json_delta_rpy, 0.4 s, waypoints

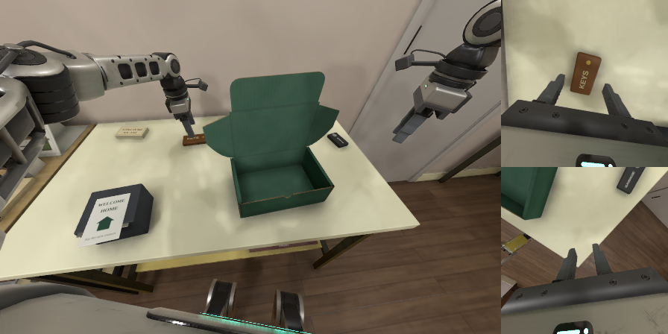R 498 -308 181, -3 9 -100, 90 -42 -7, 30. L 602 301 65, 3 -7 -100, -94 -34 0, 71. Base. Head 8 49. Camera 117 11 436, 65 9 -75, 14 -99 0

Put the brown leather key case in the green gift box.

{"right": {"position": {"x": 0.0, "y": 0.1, "z": -0.3}}, "left": {"position": {"x": -1.2, "y": 1.4, "z": -51.3}, "rotation": {"roll": 0.0, "pitch": 0.1, "yaw": -1.7}}}
